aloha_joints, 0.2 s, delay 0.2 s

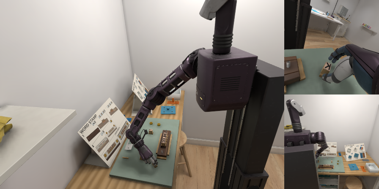R joints 50 15 -105 42 -47 67 73, 349 -49 60, -34 1 -94, -43 89 17, 40, tips 12 13 105, 20 66 106, 5 66 105, -8 34 56, -18 33 50. Torso joints 888. Base. Camera 324 617 835, 6 -89 -45, -99 -1 -11
[0.866, 0.266, -1.824, 0.726, -0.827, 1.177, 1.266, 0.49, 0.012, 0.013, 0.105, 0.020, 0.066, 0.106, 0.005, 0.066, 0.105, -0.008, 0.034, 0.056, -0.018, 0.033, 0.050, 0.888, 0.000, 0.000, 0.000]

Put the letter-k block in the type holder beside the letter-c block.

[0.845, 0.255, -1.821, 0.689, -0.828, 1.170, 1.245, 0.50, 0.012, 0.014, 0.105, 0.020, 0.066, 0.106, 0.005, 0.066, 0.105, -0.009, 0.034, 0.055, -0.018, 0.032, 0.050, 0.888, 0.000, 0.000, 0.000]
